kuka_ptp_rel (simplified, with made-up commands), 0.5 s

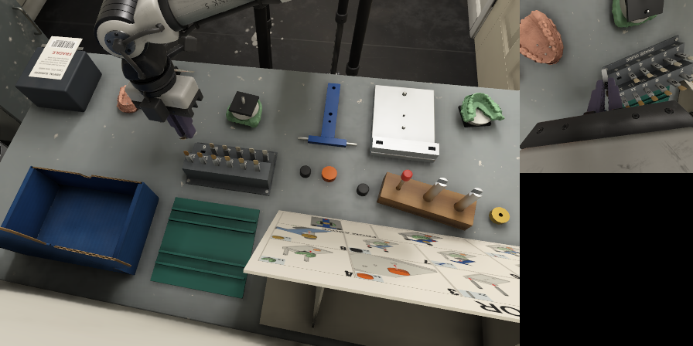R joints -12 107 101 102 83 81 112, 667 -291 65, 12 10 -99, 34 93 13, 8. Torso joints 647. Base. Camera 1018 -112 609, -42 -7 -90, 2 100 -9

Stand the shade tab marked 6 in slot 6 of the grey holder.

PTP_REL {A1 -5.53, A2 1.01, A3 -0.91, A4 15.06, A5 22.51, A6 -3.72, A7 -19.11}
GRIP(0.0)
